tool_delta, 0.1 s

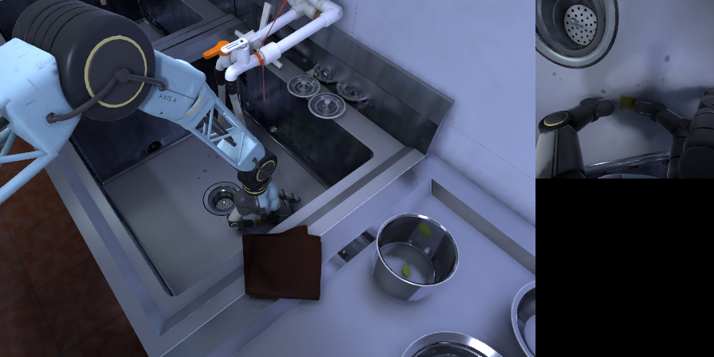R -52 941 541, 0 100 0, 95 0 31, 28, tips 0 -27 158, 30 124 157, 0 24 160, -30 125 157. Camera 945, -2 80 59, 100 3 0

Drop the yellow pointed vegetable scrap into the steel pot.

R501491502500500517501t500499501i500500500m500500500r500499501
